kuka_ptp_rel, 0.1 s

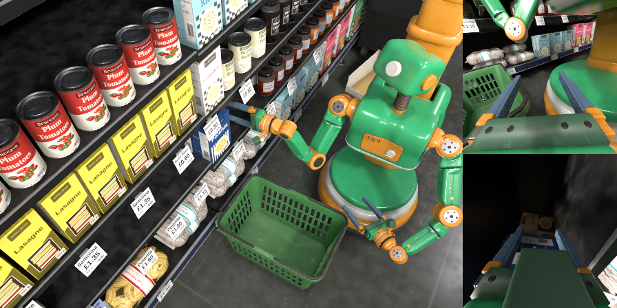R joints 31 3 31 128 -63 -69 100, 284 -517 536, 6 -100 -5, -8 4 -100, 67. L joints 40 29 -72 58 -38 89 -120, 244 2 281, -52 -85 -7, -85 52 -4, 80. Torso joints 195. Camera 1073 68 1501, -50 -38 -78, -55 83 -4

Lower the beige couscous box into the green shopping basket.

R: PTP_REL {A1 2.10, A2 0.76, A3 2.39, A4 0.47, A5 3.77, A6 -1.19, A7 -0.50}
